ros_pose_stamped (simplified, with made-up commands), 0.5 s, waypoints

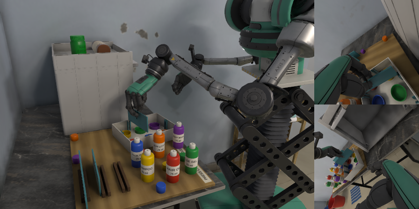R 305 -161 834, -4 98 -20, 93 -3 -37, 96, tips 15 -12 123, 21 106 124, 4 106 125, -13 107 122, -28 104 102. L 536 109 813, 1 5 -100, -87 -49 -4, 0, tips 15 -40 123, 24 -52 125, 5 -52 124, -10 -43 56, -22 -42 51. Base. Camera 528 879 1146, -8 -93 -37, -100 8 1
right_pose: {position: {x: 0.3047, y: -0.1609, z: 0.8340}, orientation: {x: -0.631, y: -0.447, z: -0.343, w: 0.534}}
right_gripper: {position: 0.0960}
right_thumb: {thumb_x: 0.0150, thumb_y: -0.0120, thumb_z: 0.1231}
right_index: {index_x: 0.0211, index_y: 0.1057, index_z: 0.1242}
right_middle: {middle_x: 0.0040, middle_y: 0.1063, middle_z: 0.1253}
right_ring: {ring_x: -0.0125, ring_y: 0.1067, ring_z: 0.1216}
right_little: {little_x: -0.0281, little_y: 0.1044, little_z: 0.1022}
left_pose: {position: {x: 0.5360, y: 0.1091, z: 0.8129}, orientation: {x: -0.862, y: 0.506, z: 0.006, w: 0.026}}
left_gripper: {position: 0.0000}
left_thumb: {thumb_x: 0.0151, thumb_y: -0.0398, thumb_z: 0.1233}
left_index: {index_x: 0.0244, index_y: -0.0515, index_z: 0.1250}
left_middle: {middle_x: 0.0050, middle_y: -0.0521, middle_z: 0.1244}
left_ring: {ring_x: -0.0098, ring_y: -0.0429, ring_z: 0.0556}
left_little: {little_x: -0.0218, little_y: -0.0416, little_z: 0.0508}
base: {forward: 0.0000, left: 0.0000, turn_left: 0.000}

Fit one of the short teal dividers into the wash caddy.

right_pose: {position: {x: 0.3049, y: -0.1610, z: 0.8338}, orientation: {x: -0.631, y: -0.447, z: -0.343, w: 0.534}}
right_thumb: {thumb_x: 0.0149, thumb_y: -0.0120, thumb_z: 0.1231}
left_pose: {position: {x: 0.5380, y: 0.1068, z: 0.8015}, orientation: {x: -0.863, y: 0.505, z: -0.012, w: 0.015}}
left_thumb: {thumb_x: 0.0212, thumb_y: -0.0769, thumb_z: 0.1010}
left_index: {index_x: 0.0176, index_y: -0.0310, index_z: 0.1141}
left_middle: {middle_x: 0.0050, middle_y: -0.0353, middle_z: 0.1135}
left_ring: {ring_x: -0.0099, ring_y: -0.0432, ring_z: 0.0552}
left_little: {little_x: -0.0211, little_y: -0.0407, little_z: 0.0516}
base: {forward: 0.0001, left: -0.0001, turn_left: 0.000}
